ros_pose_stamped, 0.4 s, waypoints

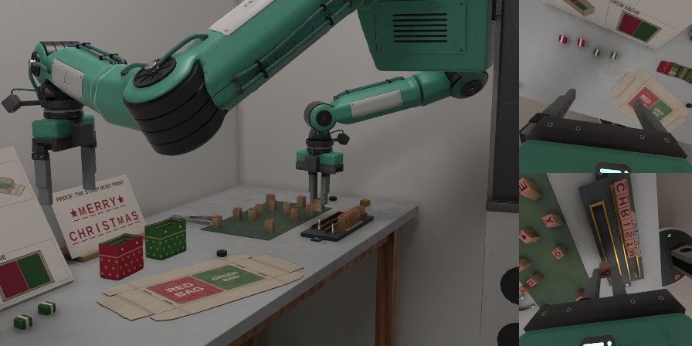R 363 -412 79, 1 0 -100, -97 26 -1, 20. L 593 303 234, 0 0 -100, 0 -100 0, 110. Base. Camera -117 1284 486, 35 -92 -19, -94 -35 -1
right_pose: {position: {x: 0.3631, y: -0.4116, z: 0.0789}, orientation: {x: -0.609, y: 0.793, z: -0.005, w: 0.002}}
right_gripper: {position: 0.0196}
left_pose: {position: {x: 0.5931, y: 0.3030, z: 0.2340}, orientation: {x: 1.000, y: 0.000, z: -0.001, w: 0.000}}
left_gripper: {position: 0.1100}
base: {forward: 0.0000, left: 0.0000, turn_left: 0.000}

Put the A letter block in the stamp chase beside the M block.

right_pose: {position: {x: 0.3065, y: -0.3859, z: 0.0649}, orientation: {x: -0.642, y: 0.767, z: -0.001, w: -0.001}}
right_gripper: {position: 0.0000}
left_pose: {position: {x: 0.5932, y: 0.3027, z: 0.2340}, orientation: {x: 1.000, y: 0.000, z: 0.000, w: 0.000}}
base: {forward: 0.0001, left: 0.0004, turn_left: 0.000}
